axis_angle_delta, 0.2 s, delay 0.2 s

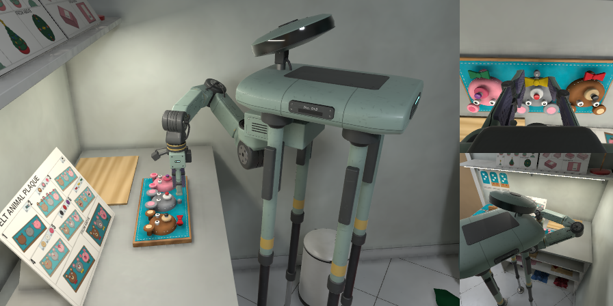R 431 186 86, 0 0 -100, -64 77 0, 43. Base. Camera -307 1060 752, 47 -77 -43, -85 -52 1

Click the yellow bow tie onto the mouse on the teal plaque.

position: 0.0 0.1 -0.6; rotation: 0.17 0.76 -0.62 0.4; gripper: 3.3
base: 0.0 0.0 0.0
